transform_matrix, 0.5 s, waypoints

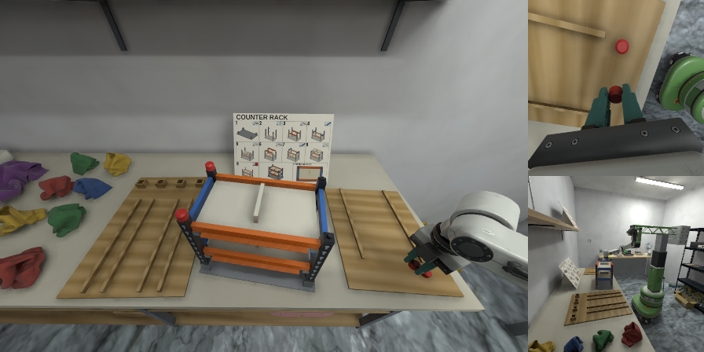R 722 -216 81, 0 -1 -100, -94 -33 0, 23. Base. Head 0 43. Camera 525 195 589, 73 0 -68, 0 -100 0
matrix: 0.331 -0.944 -0.001 0.722 -0.944 -0.331 -0.009 -0.216 0.009 0.004 -1.000 0.081; gripper: 0.023
base: 0.000 0.000 0.000
head: 0.002 0.750

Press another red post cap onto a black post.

matrix: 0.194 -0.981 0.000 0.786 -0.981 -0.194 -0.004 -0.088 0.004 0.001 -1.000 0.213; gripper: 0.000
head: 0.000 0.750
